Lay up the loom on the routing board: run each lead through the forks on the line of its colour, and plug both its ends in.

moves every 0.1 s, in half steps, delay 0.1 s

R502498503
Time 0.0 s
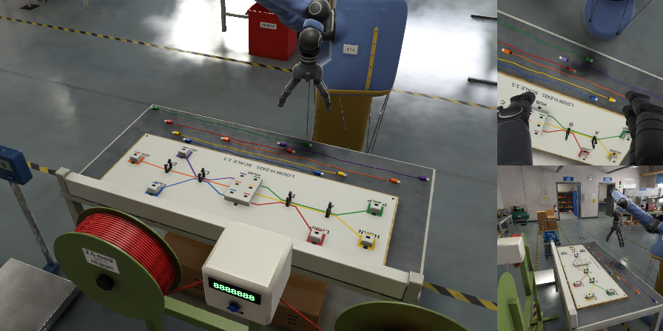C540 R560726613500600500600500490152t500408677i515590678m485590678e490619695

B503499499
B512495497
R502498499 B524489495
B534485493
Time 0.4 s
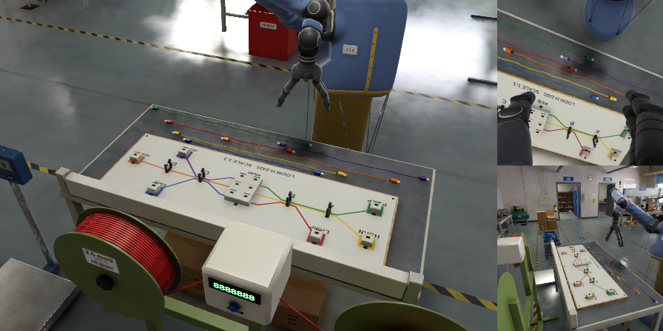C540 R558725611500600499599500490152t500408677i515590678m485590678e489620694

B541482491
B545480490
B546479490
B543481491
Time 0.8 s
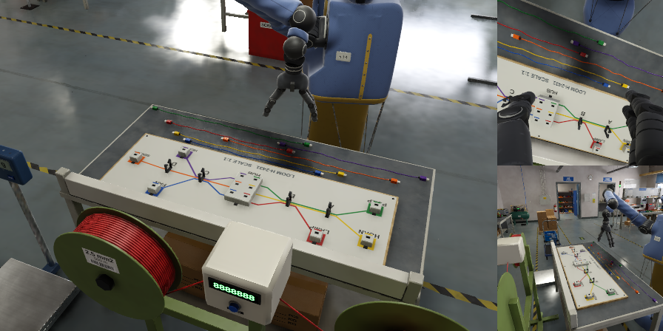C540 R543726595500600500599500487152t500408677i515590678m485590678e478620681

B536484492
B527488494
B516493497
hold
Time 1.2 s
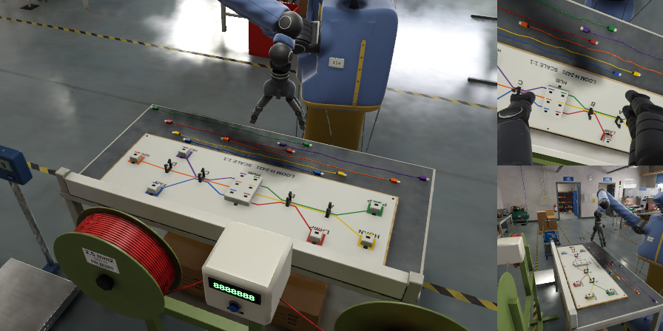C540 R532726584500600500599500485152t500408677i515590678m485590678e467619671

hold
hold
hold
hold
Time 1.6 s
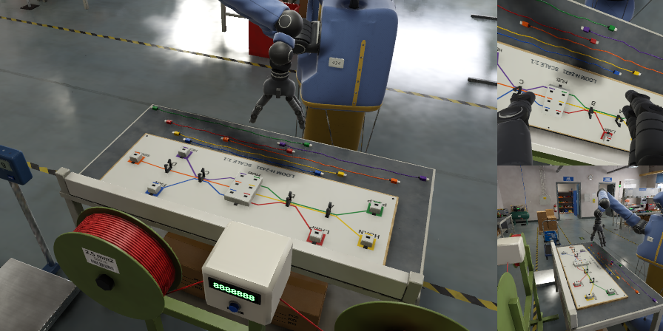C540 R532726584500600500599500485152t500408677i515590678m485590678e466619670

hold
hold
hold
hold
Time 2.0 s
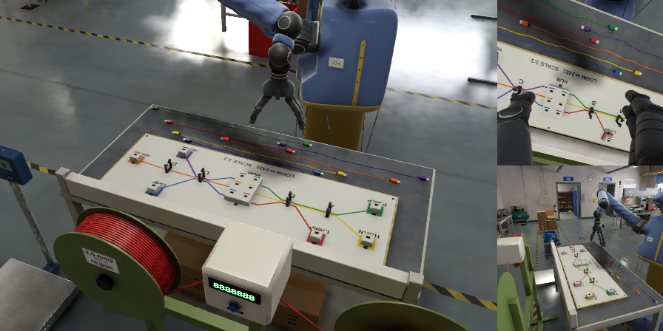C540 R532726584500600500599500485152t500408677i515590678m485590678e466620670

R501492502
R501486502e496492498
R503478500e496482498
R504472502e497476497
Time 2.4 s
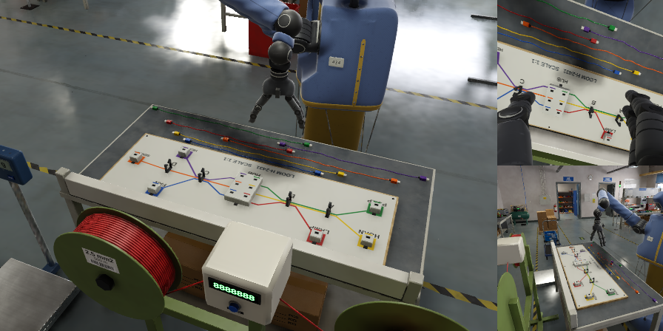C540 R532724584500600500599500485152t500408677i515590678m485590678e466618670

R503466503e496472498
R503458503e496466498
R503452503e497462500
R503448500e498460501
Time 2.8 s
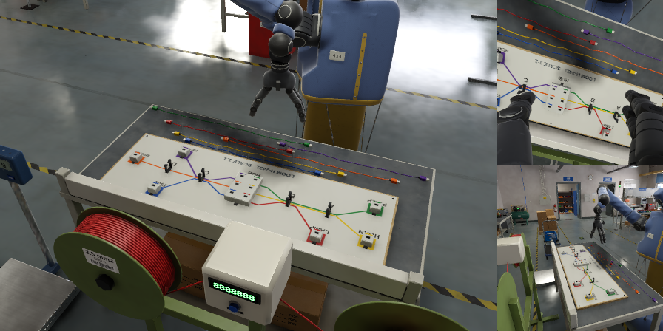C540 R532716584500600500599500485152t500408677i515590678m485590678e466611670

R503444500e498460501
R503452503e497462500
R503456503e497462500
R503456500e496464498
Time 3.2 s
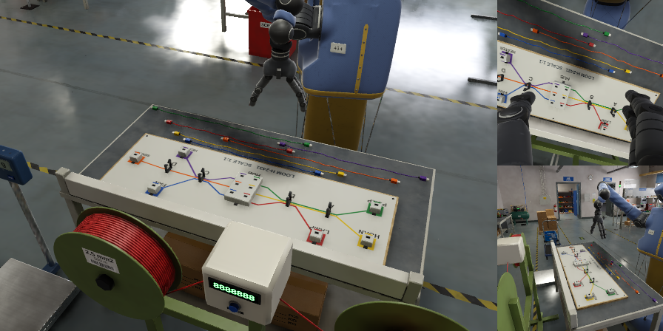C540 R532706584500600500599500485152t500408677i515590678m485590678e466601670

R503456500e496464498
R503456503e497462500
R503458503e496464498
R504456502e496464498
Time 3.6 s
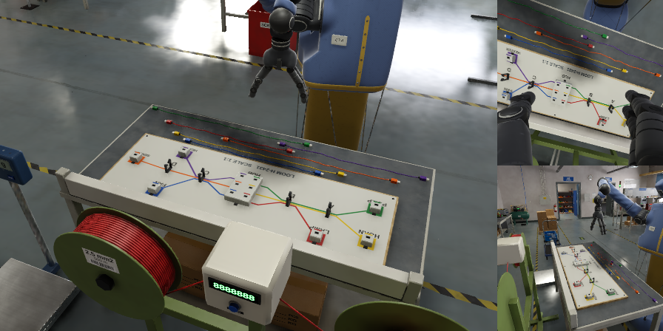C540 R532697584500600500599500485152t500408677i515590678m485590678e467592670

R504458502e496464498
R504456502e497462500
R501456502e497464500
R501456502e497466500
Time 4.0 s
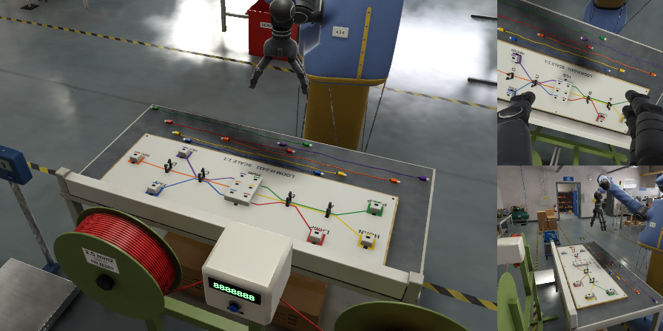C540 R532689584500600500599500485152t500408677i515590678m485590678e467583670

R503458503e496466498
R504458502e496464498
R504456502e497462500
R503456503e497464500
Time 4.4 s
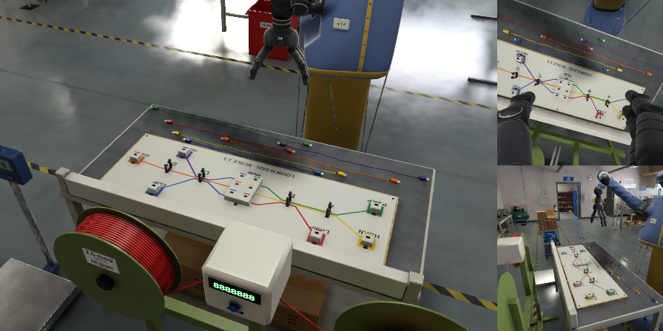C540 R532679584500600500599500485152t500408677i515590678m485590678e466575670

R503456503e496464498
R504456502e496462498
R504456502e496462498
R503454503e496462498
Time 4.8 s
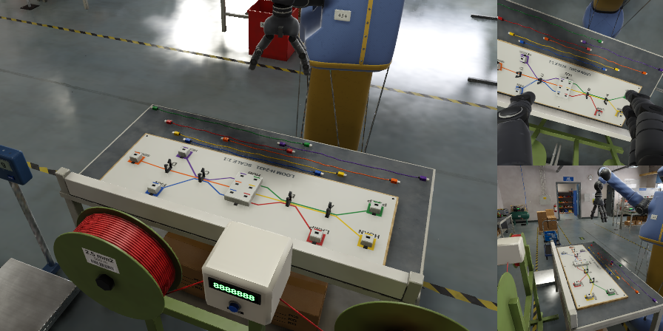C540 R532670584500600500599500485152t500408677i515590678m485590678e467565670

R503454503e497462500
R504456502e497464500
R504460502e496466498
R501458502e496464498
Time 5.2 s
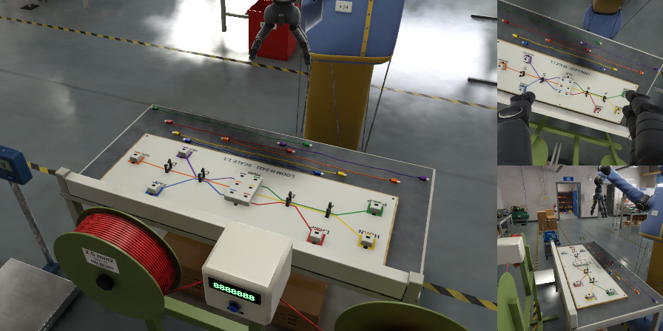C540 R532661584500600500599500485152t500408677i515590678m485590678e467556670

R501454502e497462500
R504454502e497464500
R505458503e496466498
R503458503e496464498
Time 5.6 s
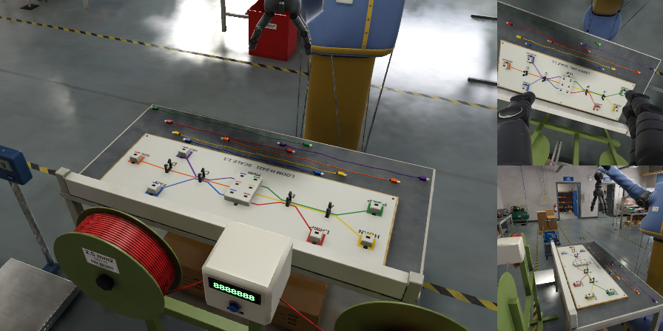C540 R532652584500600500599500485152t500408677i515590678m485590678e467547670

R503456503e496462498
R504454502e496462498
R504454502e496462498
R503454503e497462500
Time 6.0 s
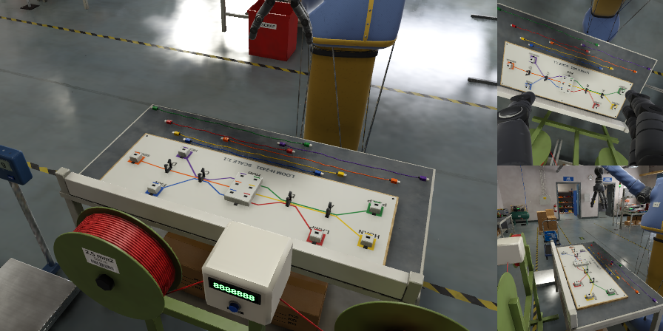C540 R532642584500600500599500485152t500408677i515590678m485590678e467538670

R503458503e497464500
R504462502e496468498
R504468502e493470495
R503476503e495478497
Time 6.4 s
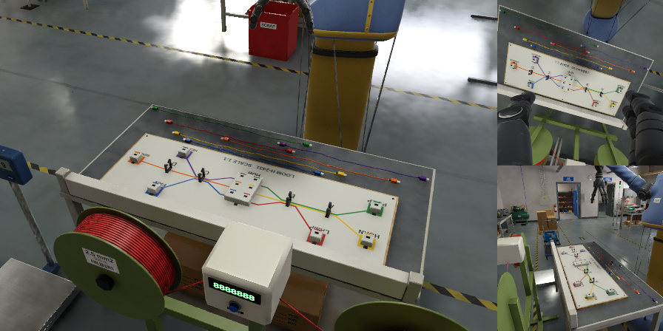C540 R532634584500600500599500485152t500408677i515590678m485590678e467529670

R503484503e494488500
R503490503
hold
hold
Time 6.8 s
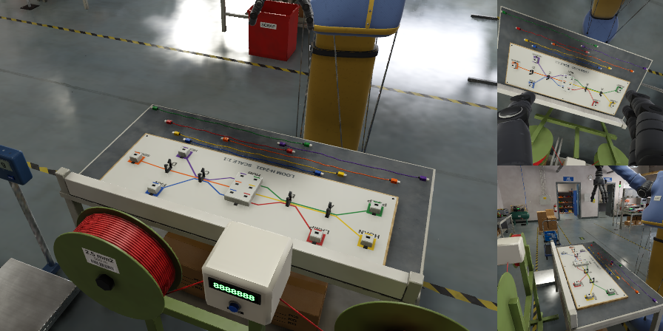C540 R532632584500600500599500485152t500408677i515590678m485590678e466525670

hold
E501503
R505496503 E506518
E513539
E517551
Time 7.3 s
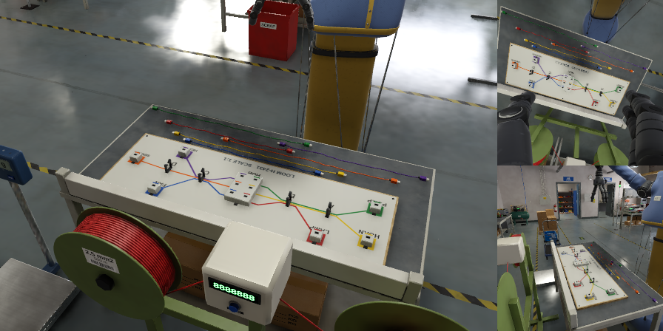C540 R532632584500600500599500485152t500408677i515590678m485590678e466525670

E514543
hold
hold
hold
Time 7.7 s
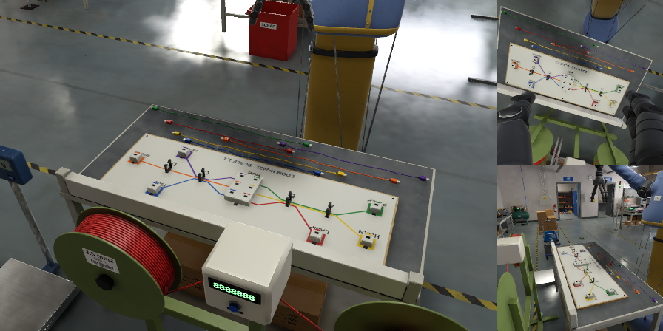C540 R532632584500600500599500485152t500408677i515590678m485590678e466525670

hold
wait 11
R494508509500496500500t500501500i500499500m500499500
R484522519499490498500t500510500i500490500m500490500
R468540531495484496500t500512500i500488500m500488500
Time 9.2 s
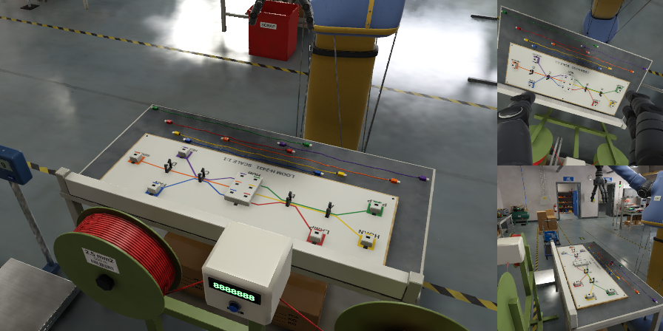C540 R531633584500600500599500486152t500408677i515590678m485590678e466526670

R455556540494478495500t500511500i500489500m500489500e434554548
R443572554493474493500t500508499i500490499m500490499e421572565
R436582559490474493500t500507500i500489500m500489500e413592578
R438582557488476494500t500506500i500489500m500489500e413604585
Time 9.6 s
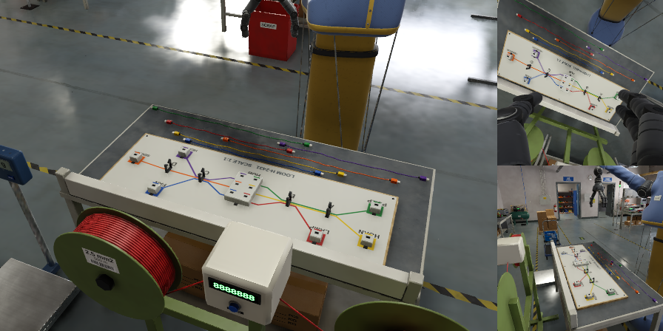C540 R521645592504600496600496502132t500422677i515576679m485576679e452537681

R443574554487480492500t500506500i500489500m500489500e423608591
R451564548489488491500t500507500i500489500m500489500e435598594
R461554541489494491500t500507500i500489500m500489500e445596592
R464548536489496491500t500508500i500489500m500489500e450610588
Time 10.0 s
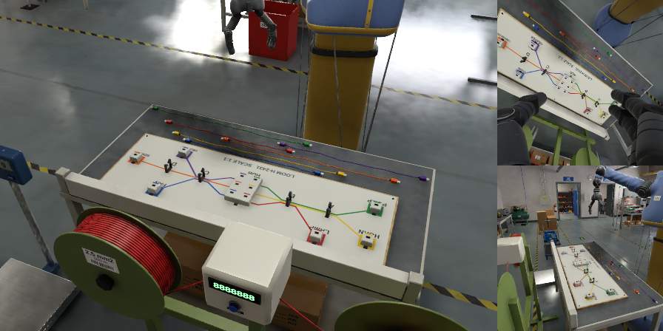C540 R508662603512599488598490517110t500430677i515562678m485562678e436558700

R465546533489498491500t500509500i500488500m500488500e454622590
R468542531489500491500t500509500i500488497m500488497e463624589
R471536528488502494500t500509499i500488491m500488491e473624582
R474534526488502494500t500509500i500488486m500488486e482624580
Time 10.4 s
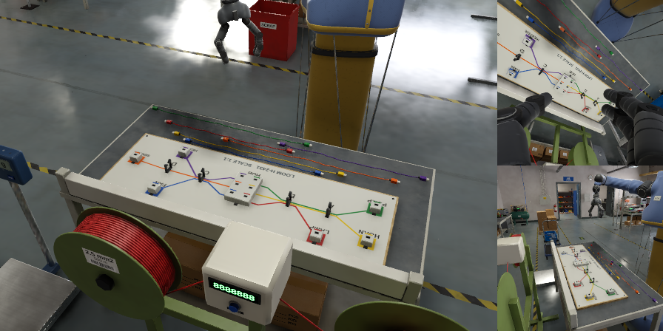C540 R500673610520596480597484520087t500440677i515549678m485549678e426582719

R477532526490502493500t500509500i500488485m500488485e488636575
R477534526490502493500t500511494i500489490m500489490
R471542531489502495500t500512489i500490495m500490495
R466546535489502498500t500512485i500491498m500491498e517624584
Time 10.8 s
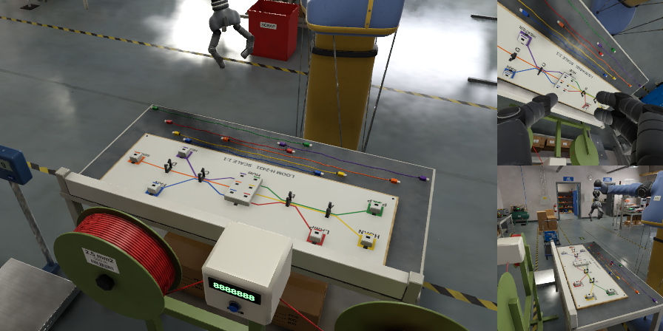C540 R494681615526592472596480521060t500451676i515533662m485533662e424610735

R463552537490504500500t500512486i500494499m500494499e524602594
R451564545491502504500t500510492e531594601
R440576556492496513500t500508496
R435584560499488523500t500506499
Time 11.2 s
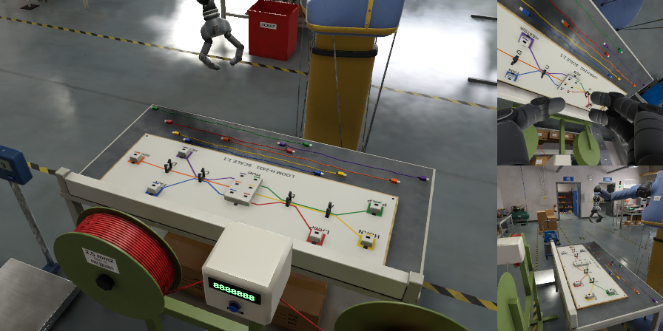C540 R485693622526590464596480521036t500467659i515525660m485525660e428633753

R435588560508480531500t500505500e518528541
R437586556513476535500e508508521
R438586555519472536500e499492506
R436586554521468536500t500501500e493476493
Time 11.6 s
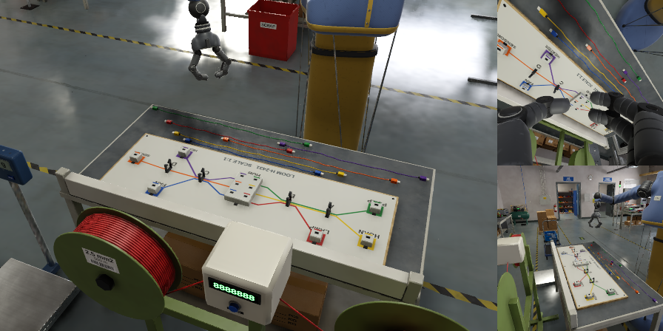C540 R470712635513594470594498534029t500473658i515524660m485524660e433641764

R435586557523466535500e489468485
R435586557526466533500e485464476
R435586557528464532500e483460463
R439580552527464527500e482458459
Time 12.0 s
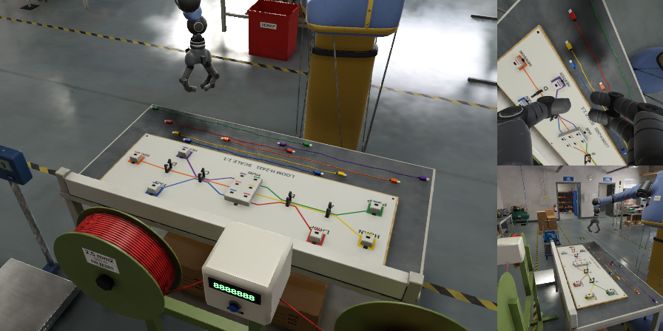C540 R455732648495599487581512557028t500474658i515524660m485524660e431635761

R448568545525468524500
R458556538522472521500
R458552538521472519500
R453556541523472518500
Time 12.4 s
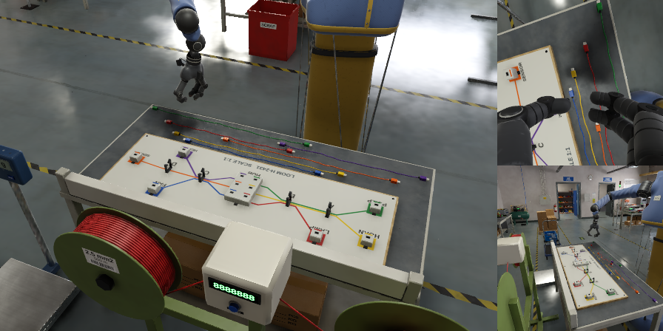C540 R442748658479598502563512577028t500474658i515524660m485524660e427625751

R450558544525470517500
R447560546526468518500
R442560552527468517500
R440562553527468517500
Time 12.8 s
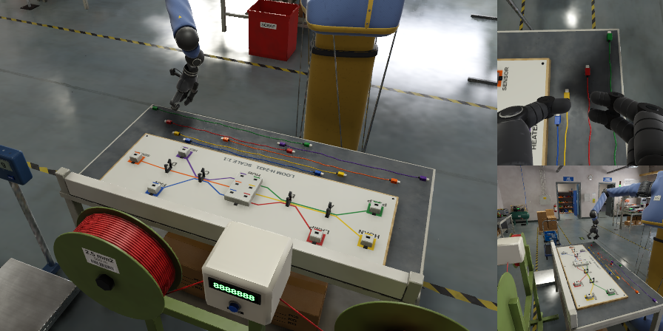C540 R432760666467594512545504589028t500474658i515524660m485524660e424616735

R442562552526470516500
R452558547522476514500
R466550535515484511500
R480536520507490507500e504522465
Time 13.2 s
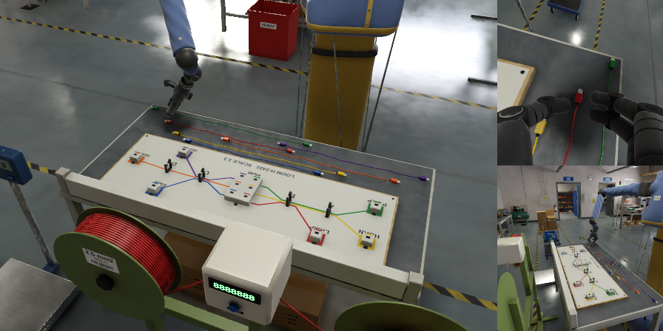C540 R417776679451584522522487597028t500474658i515524660m485524660e423617718

R494522509e502516489
R501510504500498500500e502512496
Re502506496
R503498500
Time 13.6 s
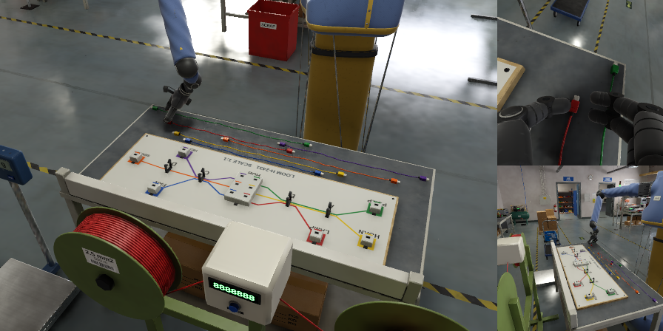C540 R414783681448582523518484597028t500474658i515524660m485524660e424620712

hold
hold
hold
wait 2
R504492502
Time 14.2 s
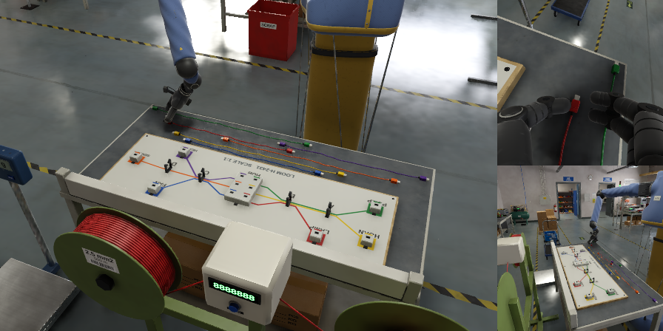C540 R414783681448582523518484597028t500474658i515524660m485524660e424620713

hold
hold
hold
R503498500t500501500i500499500m500499500
R504502499t500507497i500495498m500495498
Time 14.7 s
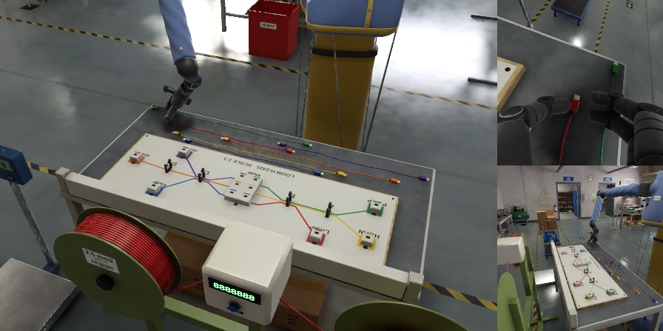C540 R414782681448582523518484597028t500474658i515524660m485524660e424620713

R505506496t500501500i500499500m500499500e502510489
R504508495t500507497i500494498m500494498e502512489
R502506496t500499502i500499501m500499501e503510488
R502506496t500503499i500497499m500497499e503510488
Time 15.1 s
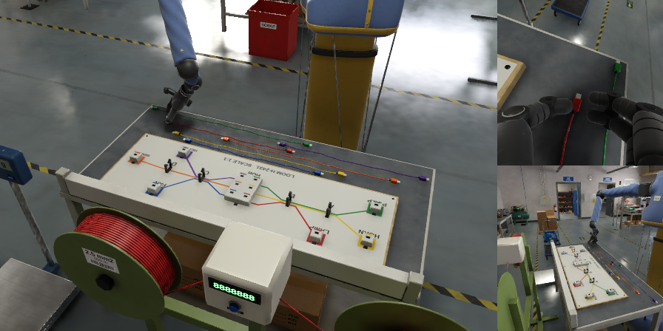C540 R414784680448582523518484597022t500478657i515522659m485522659e424621711

R503506498t500498502i500501501m500501501e503510490
R503506498t500499501e502512496
R503506500i500501501m500501501e502510496
R504508502e502512496
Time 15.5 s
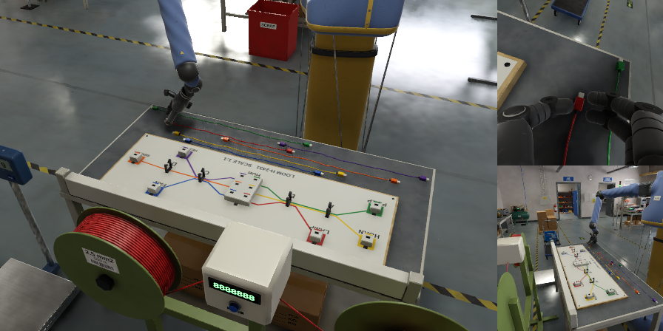C540 R414786679448582523518484597019t500479658i515520659m485520659e424623709

R503506500e503514500
R503506500e503514500
R501506502e503514500
R501508502500500500500e503516498
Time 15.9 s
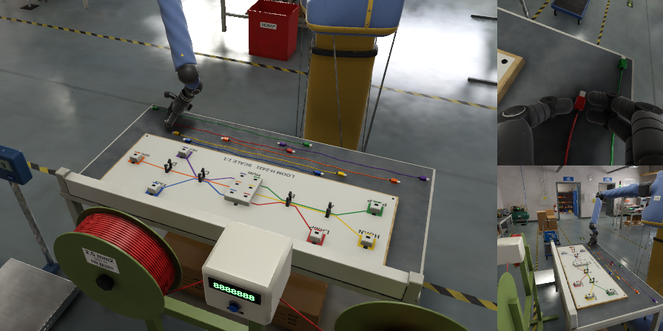C540 R414789679448582523518484597020t500478658i515521660m485521660e425625709

R503508500e502512499
R502508503e502510499
R504506502e503514500
R503506500e501512504
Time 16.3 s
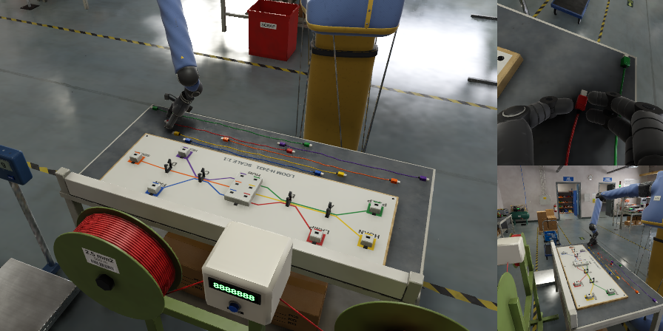C540 R414791679448582523518484597020t500478658i515521660m485521660e425627709

R501496502e501498494
Rm500500502e501496492
hold
hold
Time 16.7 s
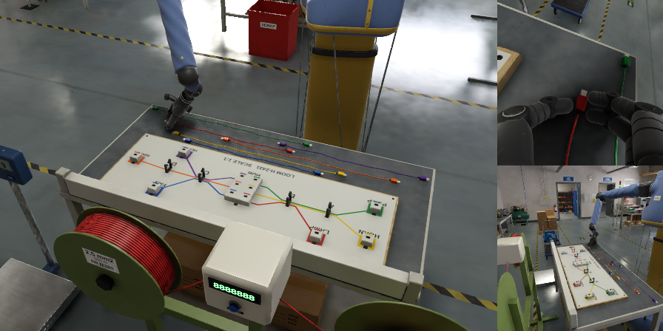C540 R414791679448582523518484597020t500478658i515521660m485521660e425627709

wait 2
R504496499
R504496499498500501500e500508507
Re501512512
hold
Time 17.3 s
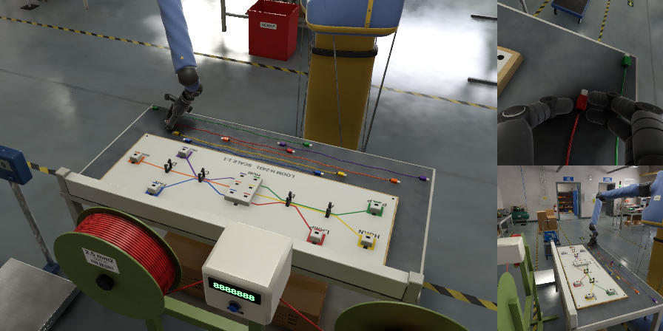C540 R414791679447582523518484597020t500478658i515521660m485521660e425628710

hold
hold
Rt500505500i500495500m500495500
hold
Rm500495500
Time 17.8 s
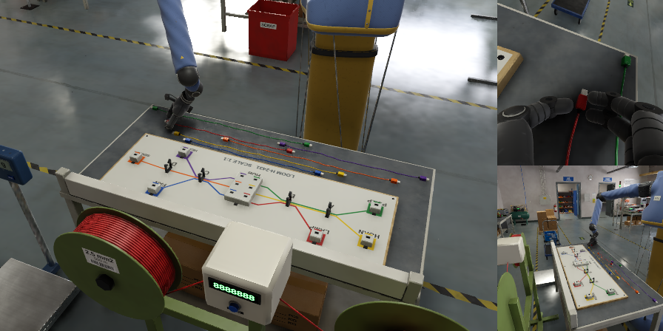C540 R414791679447582523518484597019t500479658i515520660m485520660e425629711

R501498502t500503500i500495500m500495500
Rt500503500i500495500m500495500
Rt500498500m500499500
Rt500498500i500495500
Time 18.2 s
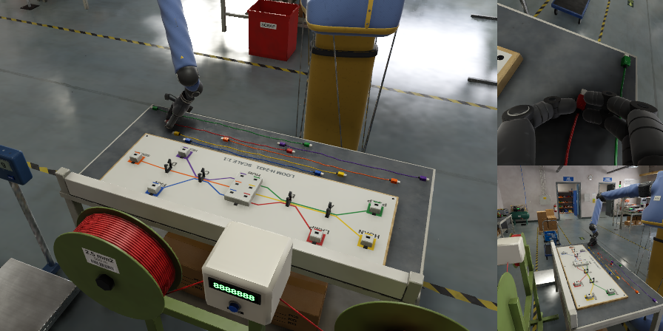C540 R414791679447582523518484597009t500483659i515514660m485515660e425628711

Ri500495501m500501500
Ri500495500
Rt500503499i500500499m500498500
Rt500507498i500498498m500495499
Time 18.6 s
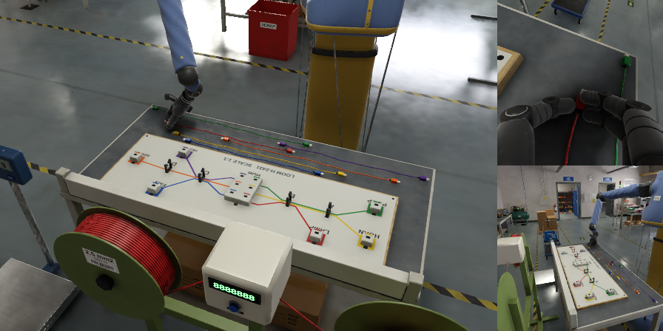C540 R414791679448582523518484597008t500481659i515508660m485515660e425628711

Rt500509496i500497497m500493498
Rt500508496m500493497
Ri500496498m500491496
hold
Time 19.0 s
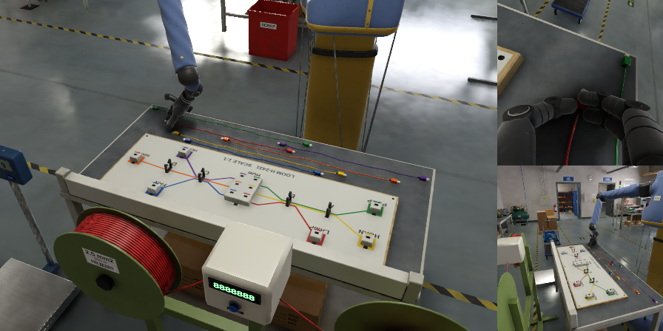C540 R414791679448582523518485597004t500484658i515506658m485516660e425628711

Rt500508496
hold
R501494502t500512493i500496498m500486494
R501488502t500518488i500492495m500482490e501506514
